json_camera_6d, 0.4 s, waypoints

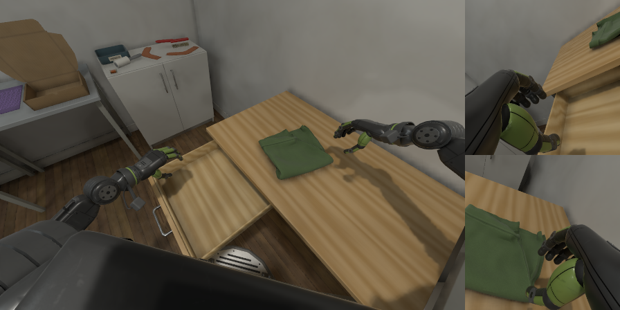R 397 -44 584, -21 48 85, -20 -87 44, 50, tips 15 14 124, 21 79 125, 4 79 125, -13 80 122, -27 81 110. L -217 42 602, 31 18 93, -49 87 -1, 57, tips 15 -11 125, 21 -83 126, 4 -83 126, -13 -84 122, -27 -86 109. Base. Head 13 53. Camera 1375, 0 -61 -80
{"right": {"position": [0.397, -0.044, 0.584], "rotation": [-0.957, 0.081, -0.278, -0.202, -0.875, 0.440], "gripper": 0.050, "thumb": [0.015, 0.014, 0.124], "index": [0.021, 0.079, 0.125], "middle": [0.004, 0.079, 0.125], "ring": [-0.013, 0.080, 0.122], "little": [-0.027, 0.081, 0.110]}, "left": {"position": [-0.217, 0.042, 0.602], "rotation": [0.813, 0.460, -0.356, -0.495, 0.869, -0.007], "gripper": 0.057, "thumb": [0.015, -0.011, 0.125], "index": [0.021, -0.083, 0.126], "middle": [0.004, -0.083, 0.126], "ring": [-0.013, -0.084, 0.122], "little": [-0.027, -0.086, 0.109]}, "base": [0.000, 0.000, 0.000], "head": [0.222, 0.919]}

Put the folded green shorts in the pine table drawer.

{"right": {"position": [0.398, -0.044, 0.585], "rotation": [-0.957, 0.081, -0.279, -0.202, -0.875, 0.440], "gripper": 0.050, "thumb": [0.015, 0.014, 0.124], "index": [0.021, 0.078, 0.125], "middle": [0.004, 0.079, 0.125], "ring": [-0.012, 0.079, 0.122], "little": [-0.027, 0.081, 0.110]}, "left": {"position": [-0.105, -0.011, 0.635], "rotation": [0.906, 0.330, -0.266, -0.388, 0.898, -0.209], "gripper": 0.060, "thumb": [0.015, -0.009, 0.125], "index": [0.021, -0.085, 0.126], "middle": [0.004, -0.085, 0.126], "ring": [-0.013, -0.086, 0.122], "little": [-0.027, -0.088, 0.109]}, "base": [0.000, 0.000, 0.000], "head": [0.221, 0.919]}
